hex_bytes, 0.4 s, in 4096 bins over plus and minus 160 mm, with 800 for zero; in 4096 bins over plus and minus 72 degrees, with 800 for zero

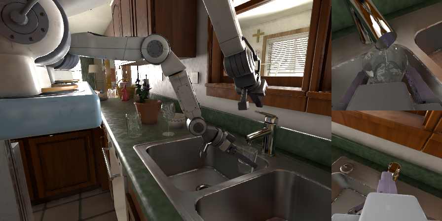R 332 119 636, 57 56 60, 72 0 -69, 0. L 305 329 627, 82 58 1, 1 0 -100, 66. Camera 503, 0 21 98, 100 2 0

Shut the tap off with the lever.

800800800800800800FF08008008008008008004D7
